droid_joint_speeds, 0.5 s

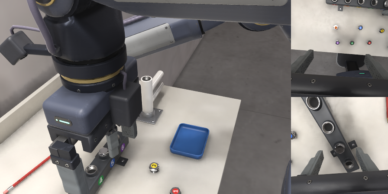R joints -39 68 -29 54 9 71 134, 579 47 81, 0 -1 -100, 92 -38 0, 70. L joints -16 12 -6 88 -19 83 12, 433 234 275, 0 0 -100, 0 -100 0, 110. Torso joints 517. Camera 284 437 540, 34 -74 -58, -92 -39 -4

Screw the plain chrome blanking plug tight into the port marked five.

[-0.10, -0.25, -0.04, 0.03, -0.04, 0.23, 0.01, 0.36, 0.00, 0.00, 0.00, 0.00, 0.00, 0.00, 0.00, 0.00, 0.000]
